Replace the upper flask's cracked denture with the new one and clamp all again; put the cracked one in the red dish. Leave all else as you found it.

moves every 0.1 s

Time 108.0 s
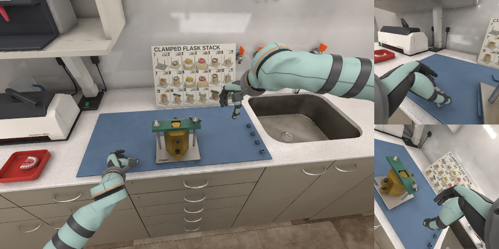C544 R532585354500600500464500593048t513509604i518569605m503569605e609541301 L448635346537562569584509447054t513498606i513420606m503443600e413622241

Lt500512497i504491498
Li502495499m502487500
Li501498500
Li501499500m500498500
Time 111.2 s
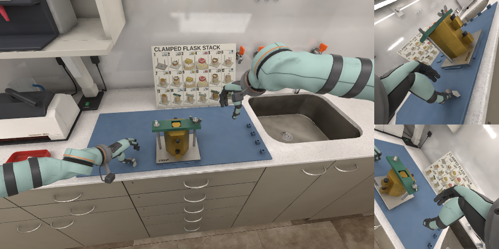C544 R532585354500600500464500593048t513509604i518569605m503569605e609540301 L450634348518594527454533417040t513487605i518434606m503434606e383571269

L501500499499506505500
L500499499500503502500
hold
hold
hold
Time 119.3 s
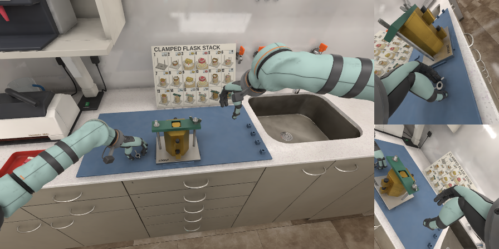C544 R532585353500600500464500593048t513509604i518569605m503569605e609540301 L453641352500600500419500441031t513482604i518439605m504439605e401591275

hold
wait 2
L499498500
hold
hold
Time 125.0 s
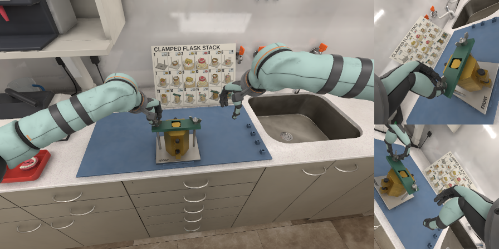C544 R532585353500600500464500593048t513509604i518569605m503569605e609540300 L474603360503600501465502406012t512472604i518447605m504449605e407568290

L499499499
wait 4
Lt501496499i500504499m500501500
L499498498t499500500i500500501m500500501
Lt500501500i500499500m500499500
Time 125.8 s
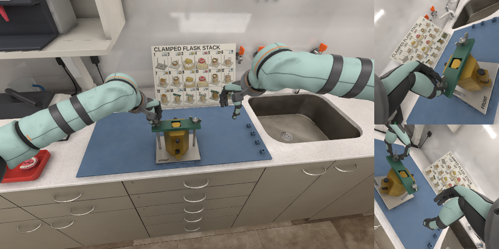C544 R532585353500600500464500593048t513509604i518569605m503569605e609540301 L473603360503600501465502406014t512473604i518446606m504448605e407568290

L500499500501500500500t500502500i500499500m500498500
L501500506501501501500t500502500i500498499m500497499
L501500512502502502500t500503500i500497500m500496500
L498500512t500507499i500491500m500491500
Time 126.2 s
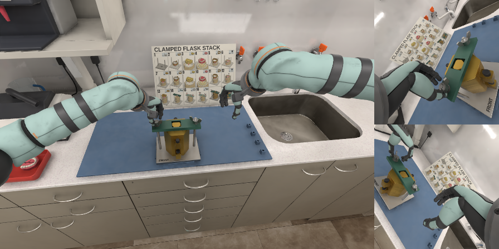C544 R532585354500600500464500593048t513509604i518569605m503569605e609540301 L474604364501600503464503407026t512483605i518444605m504445605e409568291

L494501510t501510499i500487500m500486501
L493501512t501511498i500488500m500487500
L495500515t501511499
L504498518m500496500
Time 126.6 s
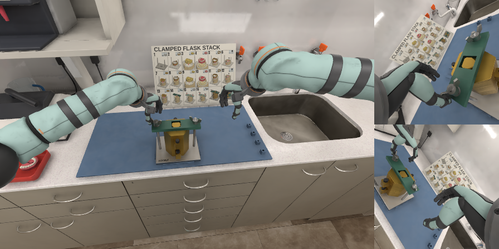C544 R532585353500600500464500593048t513509604i518569605m503569605e609540300 L472605370501600503464503407053t513497604i518431605m504431605e412568292

L513497519
L523497509t500498500
L528498495t501496500
L521498480t502495500
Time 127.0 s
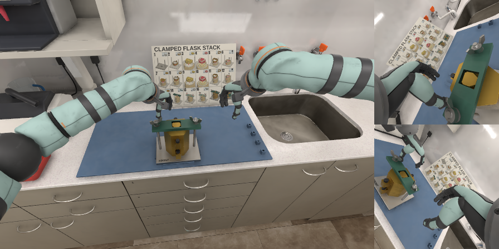C544 R532585353500600500464500593048t513509604i518569605m503569605e609540300 L480604373501600503463503407053t510496604i518431605m504430605e421567295

L508498470t504496500
L490498471500500500500t504498501
L475498480
L470498497
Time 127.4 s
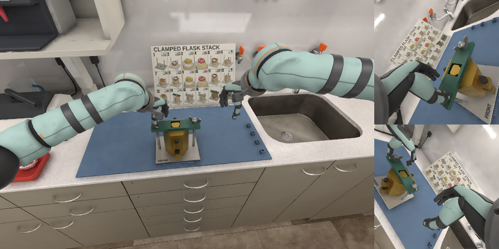C544 R532585353500600500464500593048t513509604i518569605m503569605e608540300 L478604362501600504464504407046t515489604i518431605m504430605e411568291

L473500513t499502500
L487500525t497502500
L503499529t495501500
L519498520t495497500
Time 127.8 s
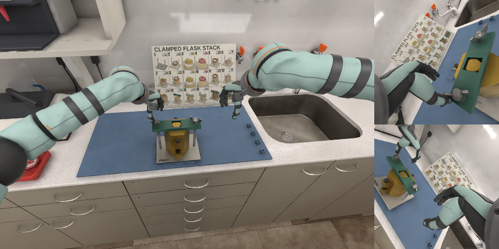C544 R532585354500600500464500593048t513509604i518569605m503569605e609541301 L474604373501600502463503407052t513495604i518431605m504430605e415567293

L529498506
L526498488t500495500
L518497475t502495500
L501497470t504497500
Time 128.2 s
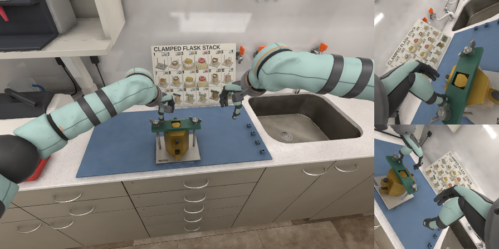C544 R532585353500600500464500593048t513509604i518569605m503569605e609540300 L483604369501600503463503407046t509489604i518431605m504430605e419567294

L485498472
L474499486t503503500
L470500502
L478500518t500504500
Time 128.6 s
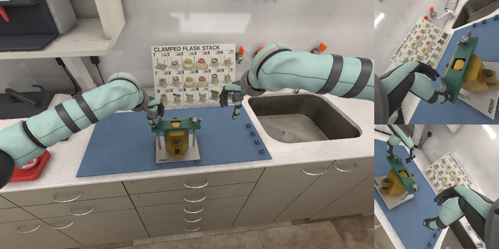C544 R532585354500600500464500593048t513509604i518569605m503569605e609540301 L473604365501600503464503407047t517489604i518431605m504430605e410569291

L490499528t497504500
L508498526t496501500
L523499517t496497500
L528498500
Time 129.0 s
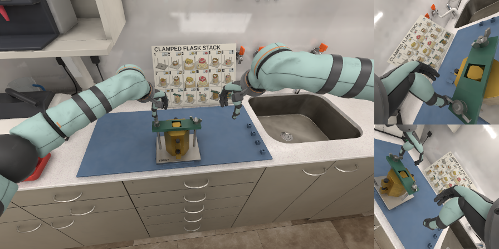C544 R532585353500600500464500593048t513509604i518569605m503569605e609540300 L478605374501600502463503407052t511494604i518431605m504430605e420567294

L526498484t500495501
L512497473t502496501
L497498468t504498501
L481499477
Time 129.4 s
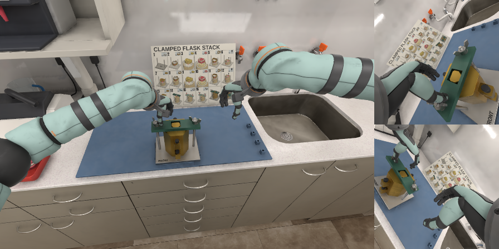C544 R532585353500600500464500593048t513509604i518569605m503569605e608540300 L481604363501600504463504407044t512487605i518431605m504430605e415568293

L471499490t503503500
L472499508
L480499522t499504499
L496499528t496503499
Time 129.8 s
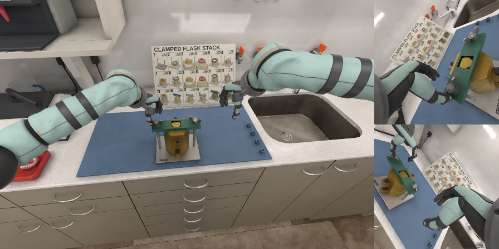C544 R532585354500600500464500593048t513509604i518569605m503569605e609540301 L472604369501600503464503407051t517494605i518431605m504430605e411568292

L512499526t495499499
L525499511t496496500
L530498495t498495500
L522497480t501495500e501499501
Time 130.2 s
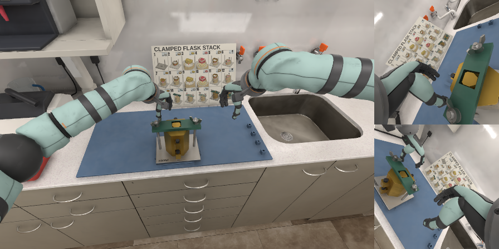C544 R532585353500600500464500593048t513509604i518569605m503569605e609540300 L480604373501600502463503407050t509493604i518431605m504430605e421567295

L508497470e485500496
L491499471t504498501
L477500480t505501501
L473500495t503503501
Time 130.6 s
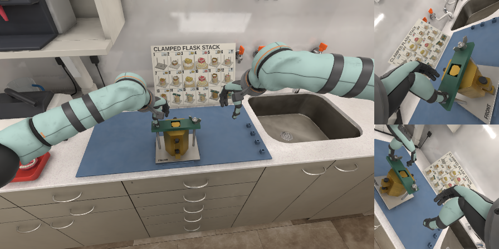C544 R532584353500600500464500593048t513509604i518569605m503569605e608540301 L477604363501600503463504407044t514487605i518431605m504430605e411567292

L476499509t501505500
L485499516
L493499518t494502500
L499499515t493499500
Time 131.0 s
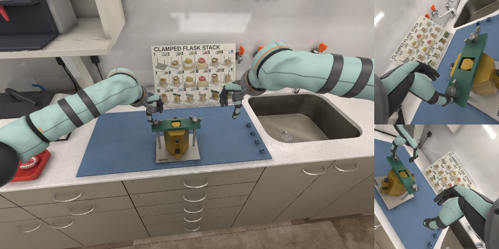C544 R532584354500600500464500593048t513509604i518569605m503569605e609540301 L472604368501600503463503407054t519497604i518431605m504430605e412567293

L502499510t492494500
L501498505t492491500
Lt493487500
L497498496t495485500
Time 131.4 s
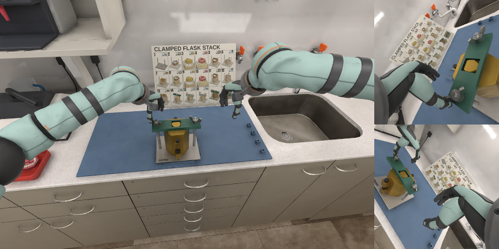C544 R532585354500600500464500593048t513509604i518569605m503569605e609540301 L473604371501600503463503407056t511499604i518431605m504430605e414567293

L495499491t497484500
L496499492t499486499
L498498496t501490499
Lt502494499
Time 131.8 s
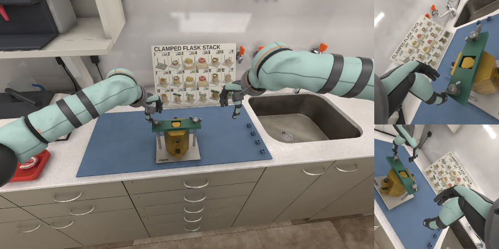C544 R532585353500600500464500593048t513509604i518569605m503569605e609540301 L472604368501600503463503407044t508487604i518431605m504430605e411567292

Lt503496500
L500496499t504497500
L499489499t505498500
L497480497t505499500
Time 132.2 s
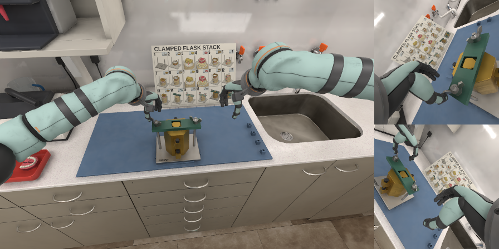C544 R532585353500600500464500593048t513509604i518569605m503569605e609540300 L471603368501600503463503407044t510487604i518431605m504430605e411566292

L492473492500499500500t505500501
L486471485500497500500t503501501
L478475474499493500500t500504501
L471480464498490500500t499504500
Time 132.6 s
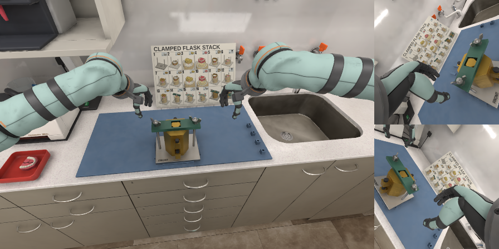C544 R532585353500600500464500593048t513509604i518569605m503569605e609540300 L464591360501600503471503404046t514488605i518431605m504430605e403561289

L469483461498489500500
L472485464497490501500
L479488473497492501500
L487492482498495500500
